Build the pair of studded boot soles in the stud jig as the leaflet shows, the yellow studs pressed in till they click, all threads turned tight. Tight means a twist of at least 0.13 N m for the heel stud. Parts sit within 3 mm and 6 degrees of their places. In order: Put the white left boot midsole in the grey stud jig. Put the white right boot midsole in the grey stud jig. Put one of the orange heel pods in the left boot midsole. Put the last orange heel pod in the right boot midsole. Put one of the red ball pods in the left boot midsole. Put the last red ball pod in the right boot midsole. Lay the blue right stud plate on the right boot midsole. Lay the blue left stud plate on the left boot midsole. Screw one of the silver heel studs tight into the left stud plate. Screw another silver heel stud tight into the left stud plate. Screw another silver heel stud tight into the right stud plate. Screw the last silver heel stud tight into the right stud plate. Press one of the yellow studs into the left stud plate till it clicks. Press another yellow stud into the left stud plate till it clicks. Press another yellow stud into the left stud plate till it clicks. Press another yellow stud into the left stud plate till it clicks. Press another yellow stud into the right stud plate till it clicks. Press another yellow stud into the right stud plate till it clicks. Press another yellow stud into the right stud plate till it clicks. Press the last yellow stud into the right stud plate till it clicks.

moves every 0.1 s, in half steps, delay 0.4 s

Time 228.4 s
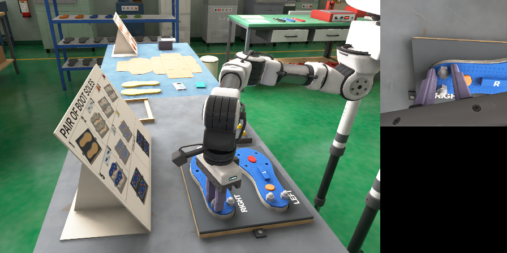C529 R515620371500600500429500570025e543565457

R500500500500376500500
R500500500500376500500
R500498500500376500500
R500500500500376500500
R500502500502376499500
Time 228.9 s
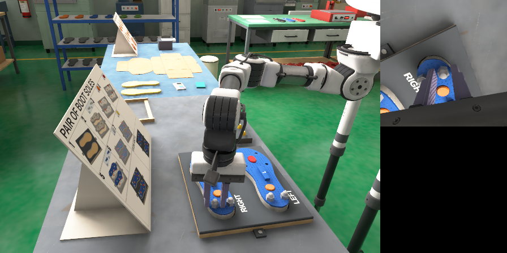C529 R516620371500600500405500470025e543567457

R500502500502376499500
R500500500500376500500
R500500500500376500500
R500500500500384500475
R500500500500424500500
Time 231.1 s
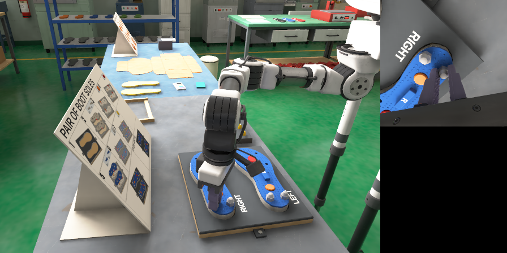C529 R516620371500600500441500420016e543568457

R500500500500620500500
R500500500500620500500
R500500500500618500500
R500500500500618500500
R500500500500618500500
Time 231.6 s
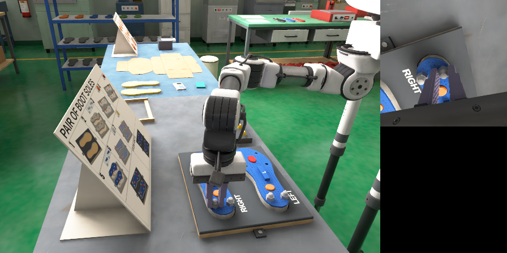C529 R516620371500600500401500511016e543566457

R500500500501620502500
R498500501501620502500e501500502
R498500501500618500500
R498500501500618500500
R500500500500620500500
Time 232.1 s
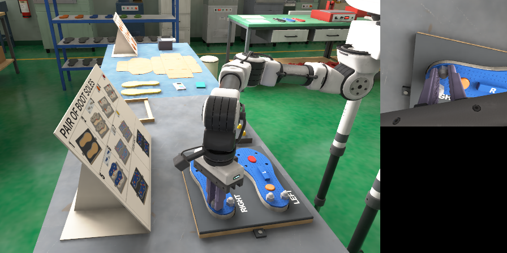C529 R516620371500600500460500591016e543564457

R500500500500620500500
R500500500500620500500
R498500501500614500500
R498500501500576500500
R500500500500534500500
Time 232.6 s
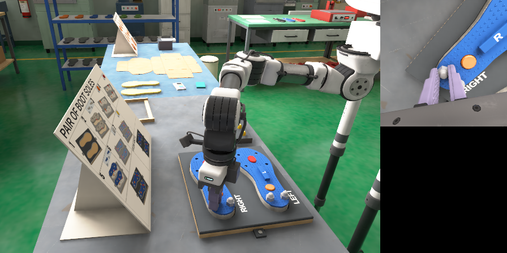C529 R516620371500600500558500581016e544563457

hold
hold
hold
hold
hold
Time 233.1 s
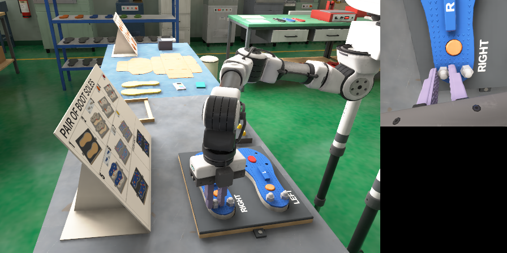C529 R516620371500600500595500531018e544561457

R499498498
hold
hold
hold
R499498498500502500510
R499498498500502500509
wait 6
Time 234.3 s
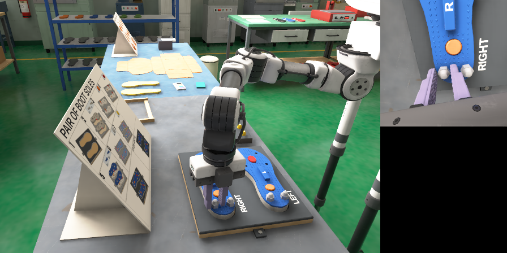C529 R515620371500600500595500530027e544561456

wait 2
R501476502
R503454507
R514442533501498502500
R524452564500496500500
R532472594500494500500
R536490607500494500500
R541500613502494499500
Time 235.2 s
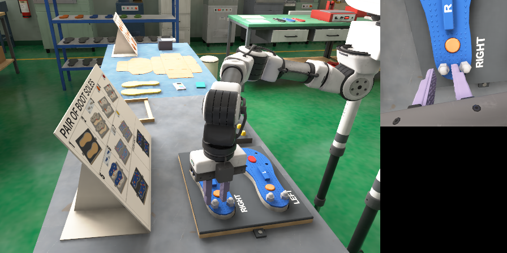C529 R516614372500600500595500530027e544557459

R541500613501494497500e519498617
R541500613501494497500e525502617
R539502614500494500500e533502615
R542502615500492500500e543498613
R542502615502492499500e549502607
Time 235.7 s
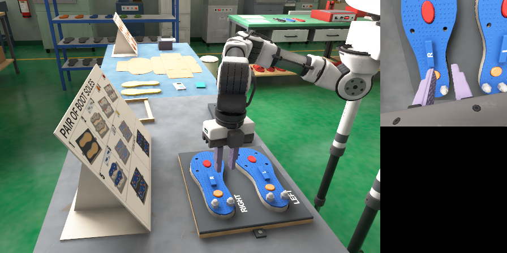C529 R525609397499600500594501534027e546553487

R541500613501494497500e556510606
R541500613501494497500
R542502615501494497500
R541504613502494499503
R538514608502494499500
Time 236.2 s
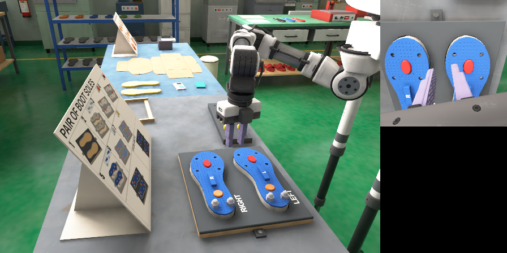C529 R535608425499600500592501540027e557554516

R533528597502494499500
R523542567e555538554
R512546534
R504534509
hold
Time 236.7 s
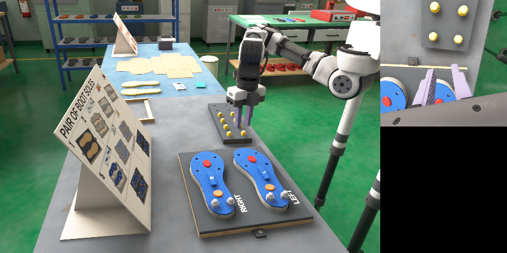C529 R545610453499600500589501545030e577558540

R500502500500500500500
hold
R500502500
R503510501
R504520503
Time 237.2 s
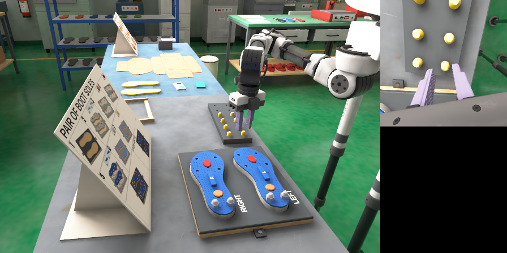C529 R547618460500600500589500546030e581562543

R504526503
R501524502
R500514500
hold
hold
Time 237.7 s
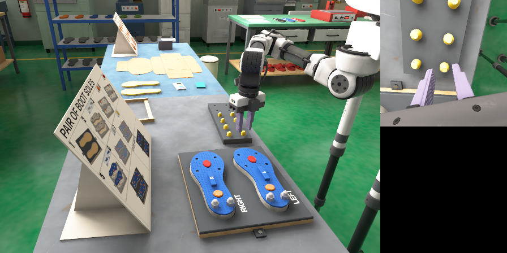C529 R548620460500600500589500546030e581564544

R500500500500500500470
hold
hold
hold
hold
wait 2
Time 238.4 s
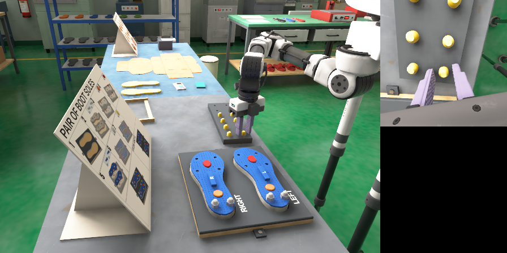C529 R548623460500600500589500546023e581565544

hold
R500478500
R499454498
R498428486
R496420464
R492438433
R487468404e423474428
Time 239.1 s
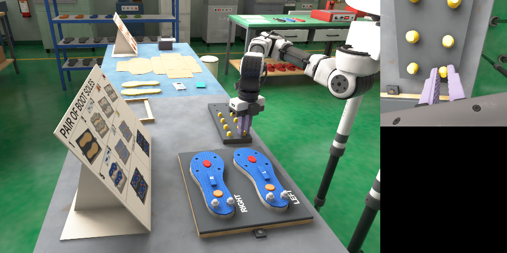C529 R548620460500600500589500546014e581562543

R485490390
R483498386
R484500388
R484502388
R487510393
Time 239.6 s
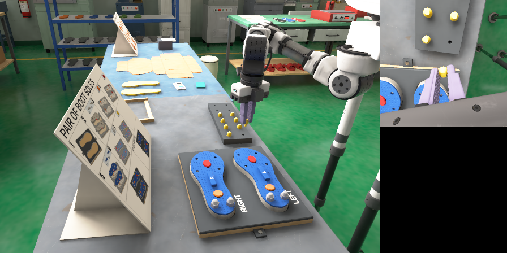C529 R546606445500600500589500546014e567553529

R487520404e454508413
R490534434
R494540465
R497528488
hold
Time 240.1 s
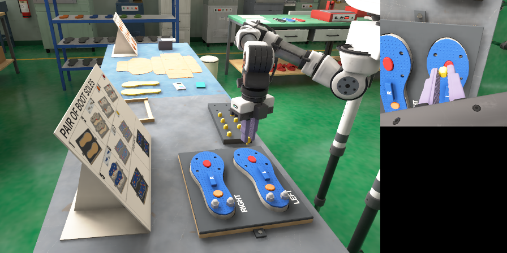C529 R542608415500600501589499546014e552550504

R500502500
hold
hold
hold
hold
